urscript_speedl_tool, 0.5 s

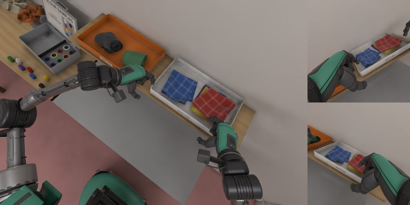R 237 530 139, -18 91 37, 46 -25 85, 39, tips 15 9 124, 15 84 125, 6 43 74, -10 41 66, -21 39 60. L 29 535 286, 40 91 -6, -67 24 -70, 39, tips 15 -9 124, 15 -84 126, 6 -43 74, -10 -40 66, -21 -39 60. Base. Camera 978, 10 91 40, 99 -11 0

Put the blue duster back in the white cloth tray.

speedl(in_tool([-0.066, -0.109, -0.036, 0.00, 0.01, -0.01]), a=5) # right
rq_move(152) # right
set_thumb([0.000, 0.000, 0.000]) # right
set_index([0.000, 0.000, 0.000]) # right
set_middle([0.000, 0.000, 0.000]) # right
set_ring([0.000, 0.000, 0.000]) # right
set_little([0.000, 0.000, 0.000]) # right
speedl(in_tool([-0.011, 0.100, -0.015, 0.00, 0.00, 0.00]), a=5) # left
rq_move(151) # left
set_thumb([0.000, 0.000, 0.000]) # left
set_index([0.000, 0.000, 0.000]) # left
set_middle([0.000, 0.000, 0.000]) # left
set_ring([0.000, 0.000, 0.000]) # left
set_little([0.000, 0.000, 0.000]) # left
set_base([0.000, 0.000, 0.000])
